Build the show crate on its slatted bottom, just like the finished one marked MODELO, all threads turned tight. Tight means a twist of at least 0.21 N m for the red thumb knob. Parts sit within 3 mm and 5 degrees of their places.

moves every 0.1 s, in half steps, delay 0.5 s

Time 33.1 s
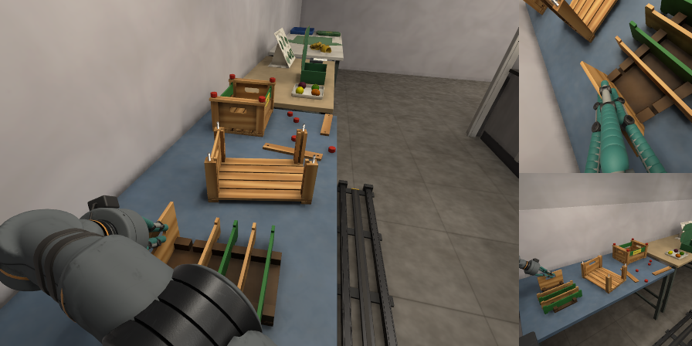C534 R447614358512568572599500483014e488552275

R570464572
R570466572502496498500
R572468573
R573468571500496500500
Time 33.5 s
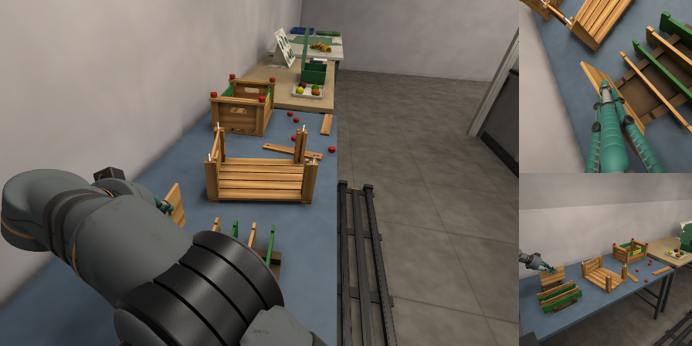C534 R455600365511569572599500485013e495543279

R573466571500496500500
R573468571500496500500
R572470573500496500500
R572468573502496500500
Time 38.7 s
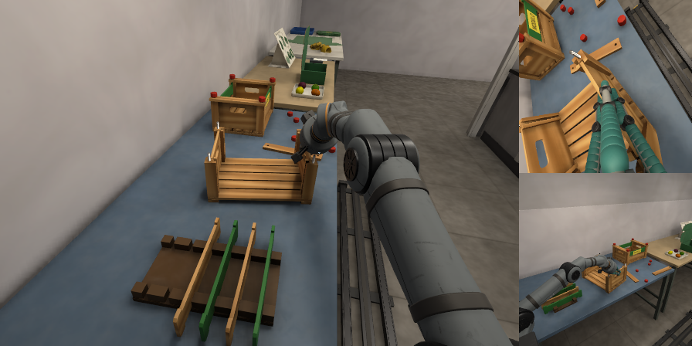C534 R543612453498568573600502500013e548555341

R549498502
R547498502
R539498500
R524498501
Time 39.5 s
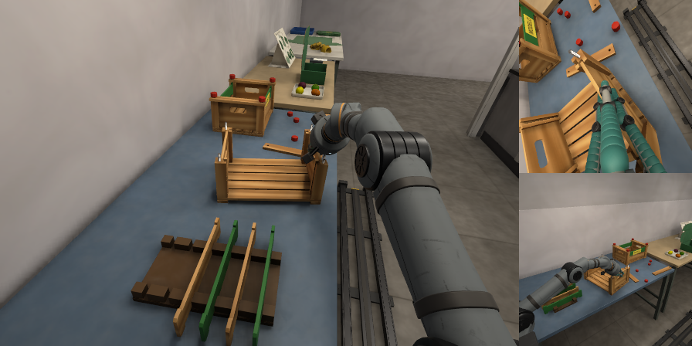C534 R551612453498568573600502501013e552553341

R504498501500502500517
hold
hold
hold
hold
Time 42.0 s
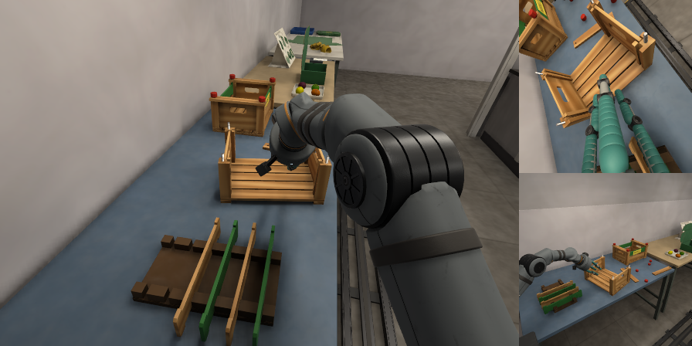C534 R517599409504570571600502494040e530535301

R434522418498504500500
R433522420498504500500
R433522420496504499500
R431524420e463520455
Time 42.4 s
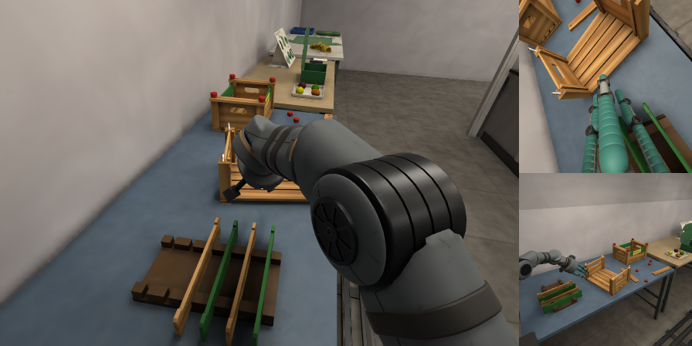C534 R504603394506571570600501491040e525536291

R435528423498504500500e464526456
R439530423498504500500
R449532440
R464534460
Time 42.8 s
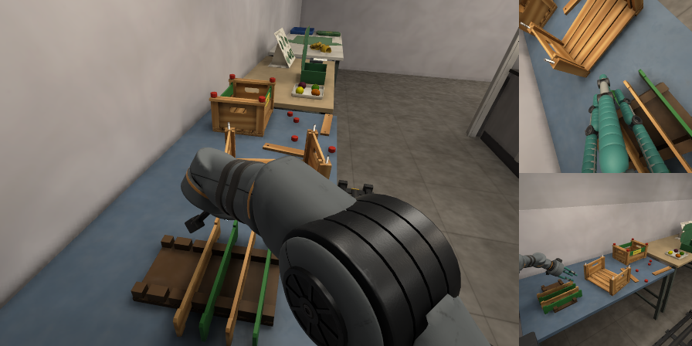C534 R488608373508572569599501488040e516539277

R482522478498502500500
hold
hold
hold
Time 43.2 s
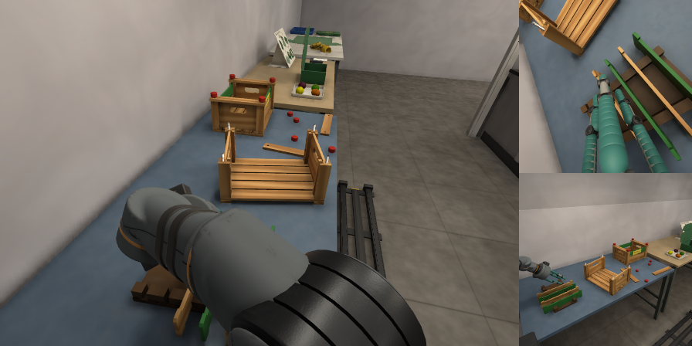C534 R476614359509573568599501486040e510543270

R502526511
R504550519500502500500
R504556521
R501552516500500500500
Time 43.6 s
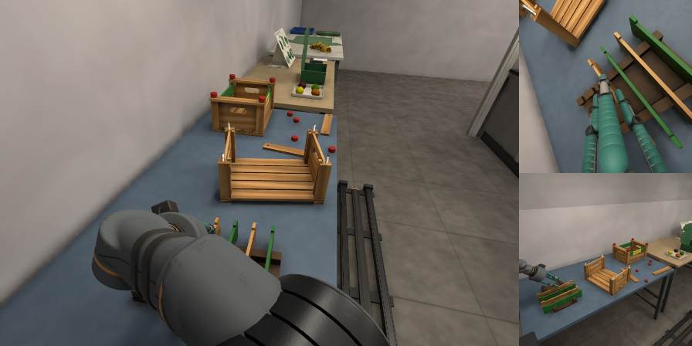C534 R473617355510573567599500485040e507546267

R503544515
R501536513
R501522506
hold
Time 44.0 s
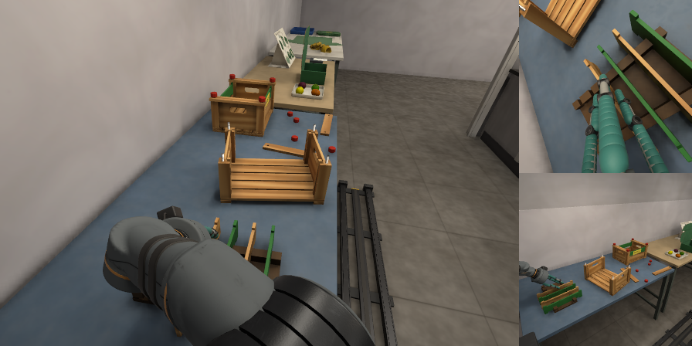C534 R473624358511573567599500484040e506550270

hold
R500502500500500500460
hold
hold
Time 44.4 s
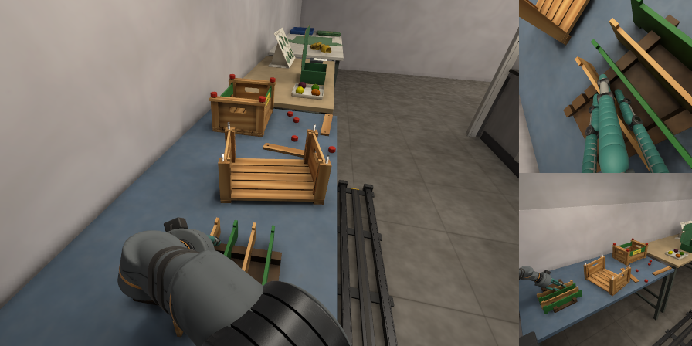C534 R474633360511573567599500484040e505557273

hold
hold
hold
hold
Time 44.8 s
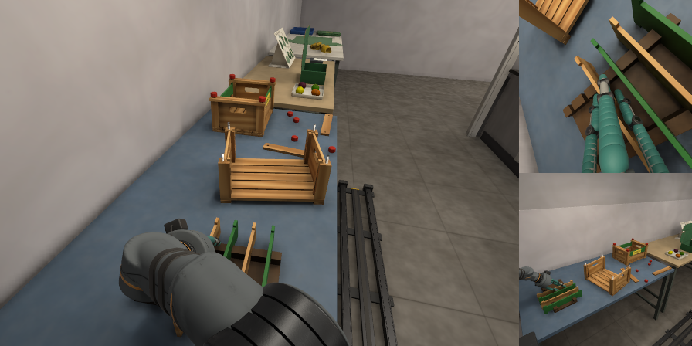C534 R474634360511573567599500484038e505557273

hold
hold
hold
hold
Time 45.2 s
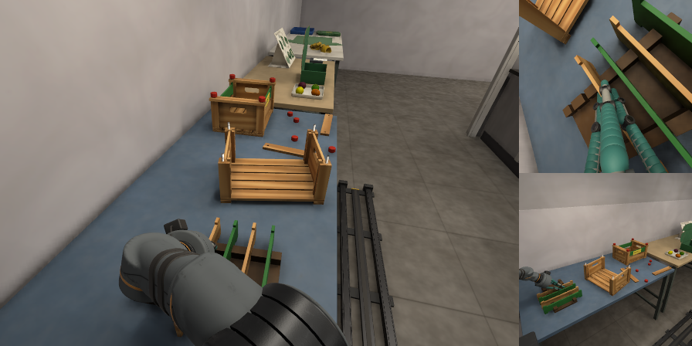C534 R473634360511573567599500484015e504557273

hold
R502468500
R502438500500496500500
R502426500498484500500
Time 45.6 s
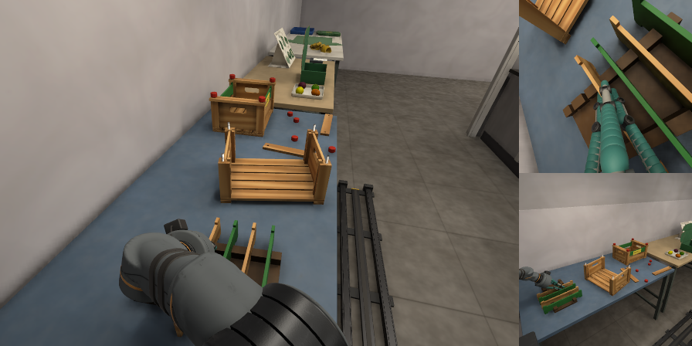C534 R473634360511573567599500484014e505557273

R503428505498470500500
R502432509500462500500
R505436513500462500500
R509442516500462500500
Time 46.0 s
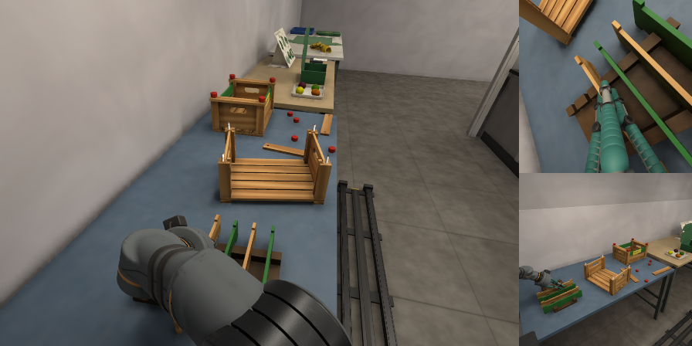C534 R473627361510573568599500485013e506553272

R510444519498462500500
R516446522498462500500
R515448526498462500500
R517456526500468500500
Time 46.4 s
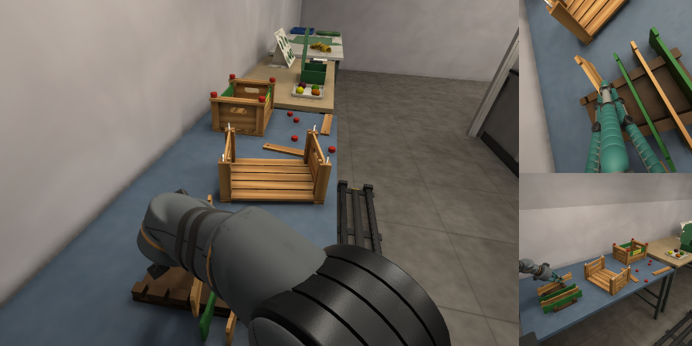C534 R474614362495573568600500508013e513542270

R519462525500472500500
R517464524498470500500
R518462528498466500500
R520460533500462502500
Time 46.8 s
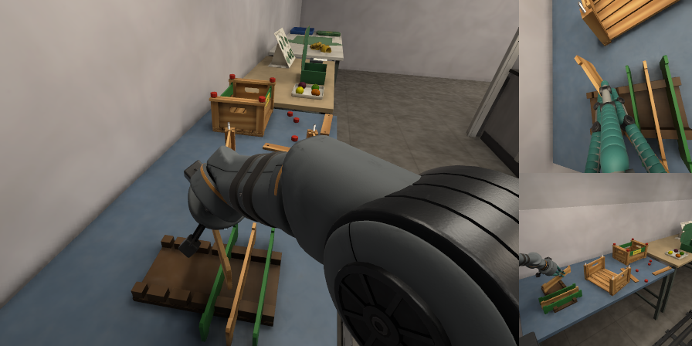C534 R477602366476573564593499536013e523528272

R523460536500462502500
R525460536500460502500
R525462536500460502500
R527464538500460502500
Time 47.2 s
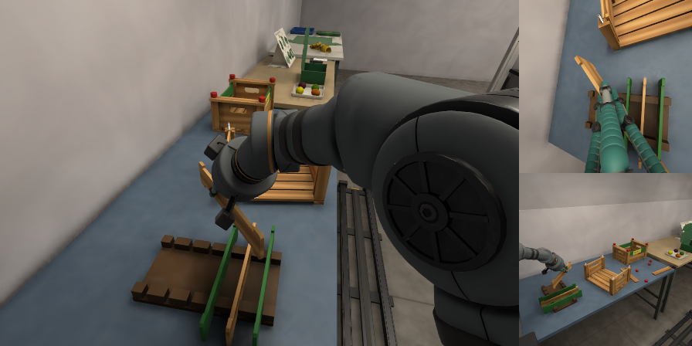C534 R481593371463574556583499556013e529519278

R529466539498460502500
R529468539498462502500
R529470537500462502500
R528472533500466502500
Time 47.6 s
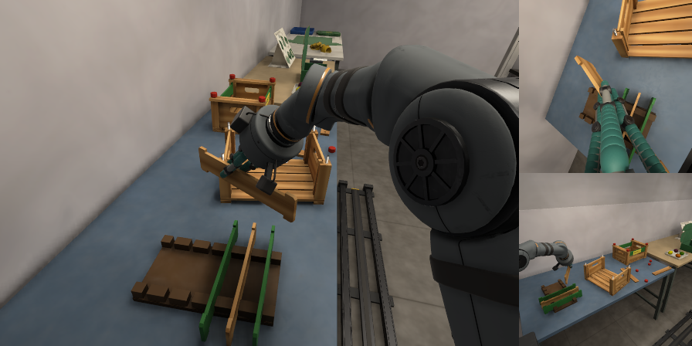C534 R486584379448574544564499577013e536520288

R523478525500474502500
R515484517500482502500
R507492508500490502500
hold
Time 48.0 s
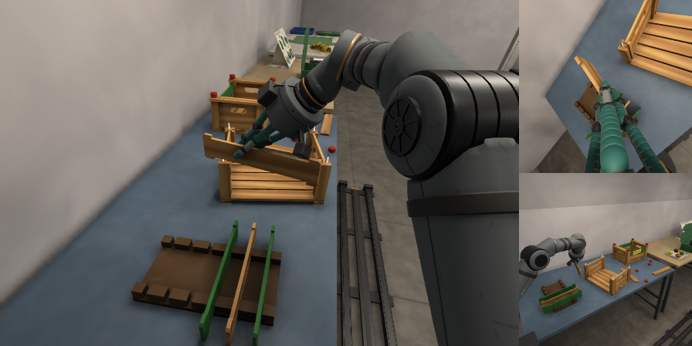C534 R493576388437574525535499594013e544524311

R498500500
hold
B500497500
B500488500
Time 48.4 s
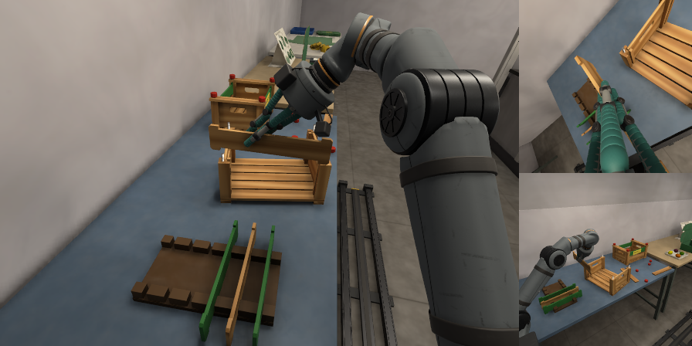C534 R497572392434574515522499598013e548527322

B500473500
B500459500
B499450500
B499447500
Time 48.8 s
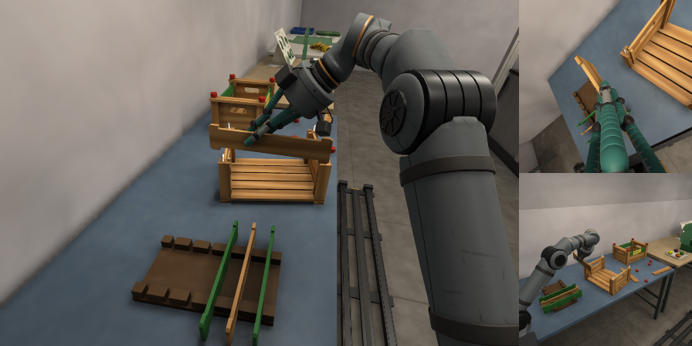C534 R497572392434573515521499598013e548527323

B500452501
B500463501
B500478500
hold
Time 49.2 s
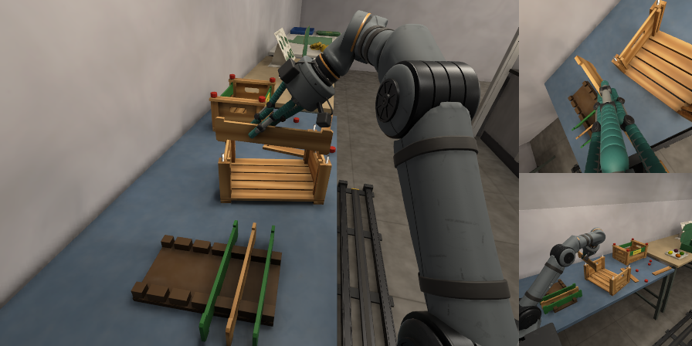C534 R500572405434573515521499598013e551527333

hold
hold
hold
hold
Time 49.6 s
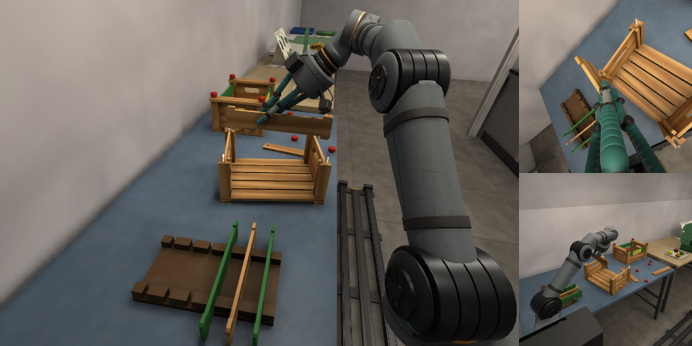C534 R504573425434573514521500598013e555527354

hold
hold
R500514498500492500500
R500530498500482500500
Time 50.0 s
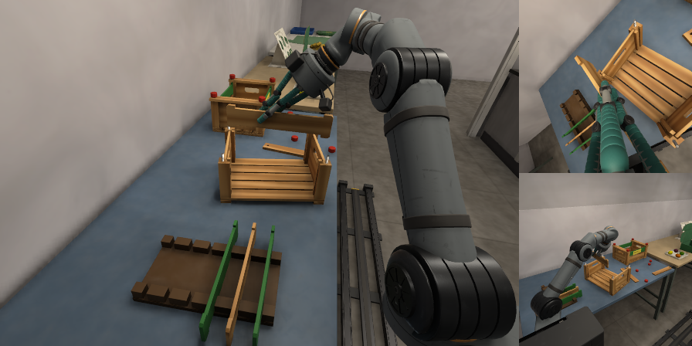C534 R504572424434573515521499598013e556527355

R500540500500474500500
R500544500500472500500
R500538498500478500500
R500530498500486502500
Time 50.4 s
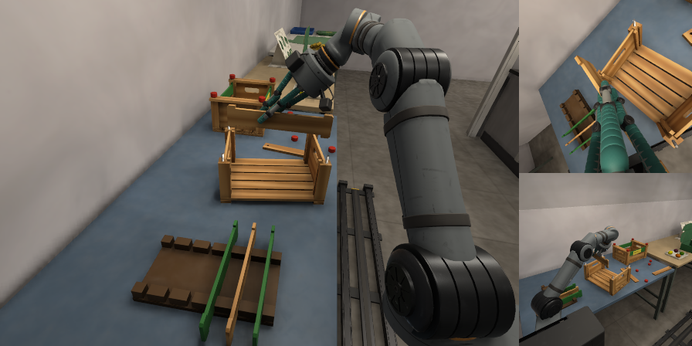C534 R504572424434573514520499598013e556527355

R500524498500494500500
R500522500
R500512500
hold
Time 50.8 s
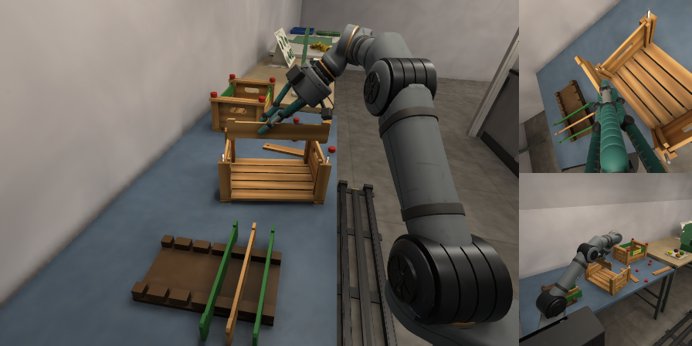C534 R504582424432573500500500600013e558533365

hold
hold
hold
hold
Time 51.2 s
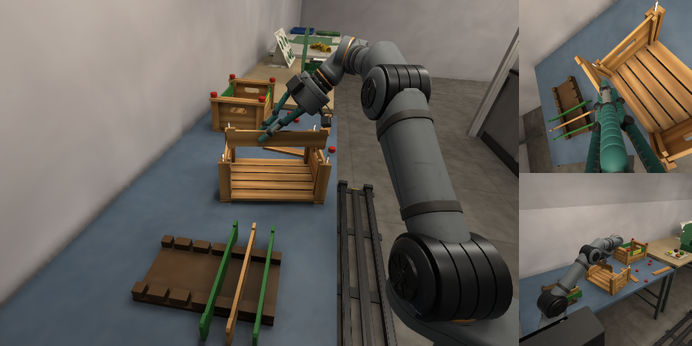C534 R504587424432573498497500600013e558535366

hold
R500500498
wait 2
R500500500
hold
R500512500
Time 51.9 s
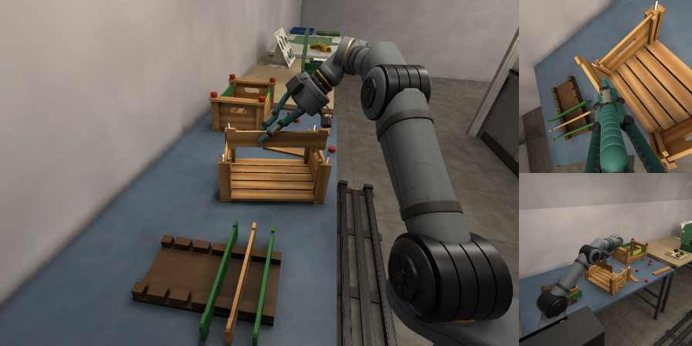C534 R504587424432573499498500600013e558535366

R498532502498502502500
R497542503
R497540503498502500500
R500530500
R500522500
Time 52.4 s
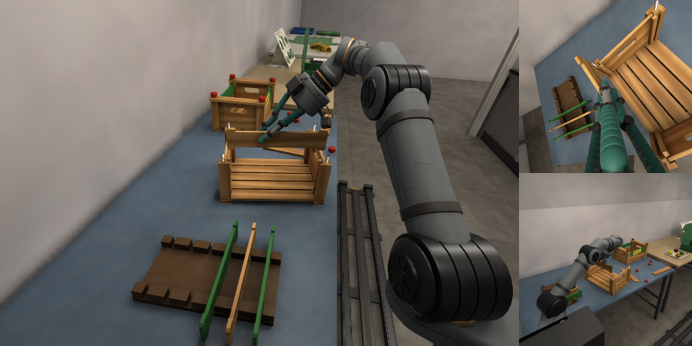C534 R504587424432573499497500600013e558535366

R500518500
R500518500
R500514500
hold
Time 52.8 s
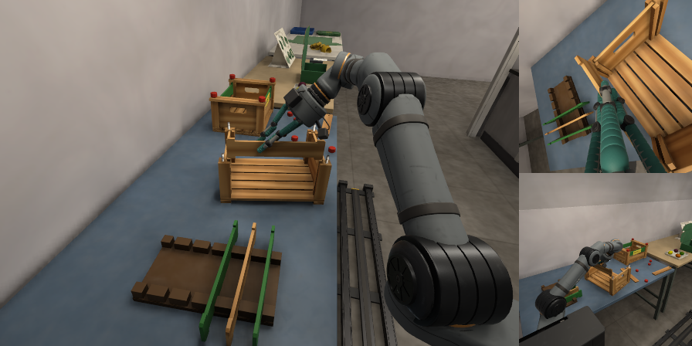C534 R504595424432573498499501600013e557538367

hold
hold
R500524498
R502550500
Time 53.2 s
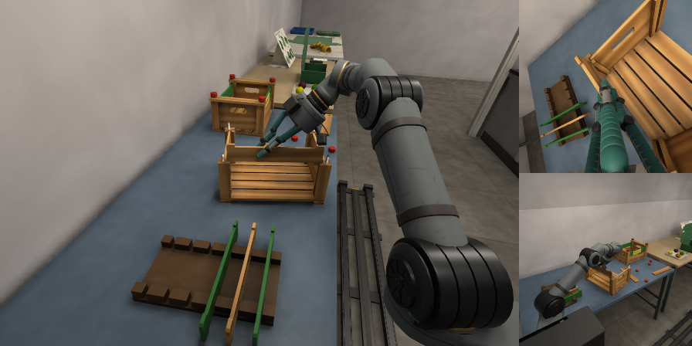C534 R504599424432573498499501600013e557540367

R500564500
R500566500
R500566500
R502566500
R500560500e497538505
